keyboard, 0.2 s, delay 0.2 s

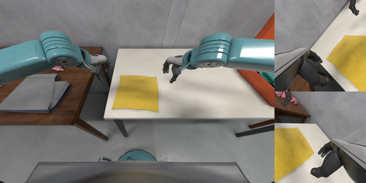R 158 329 332, -1 100 3, -24 -4 97, 52, tips 15 14 125, 22 80 126, 4 80 125. L -163 328 339, 1 100 3, -28 3 -96, 51, tips 15 -14 125, 21 -80 126, 4 -80 126. Base. Head 0 54. Camera 492, 0 81 58, 100 0 0

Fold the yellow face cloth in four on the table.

R> a12 f18 w4 e3 L> d13 f18 w7 q2
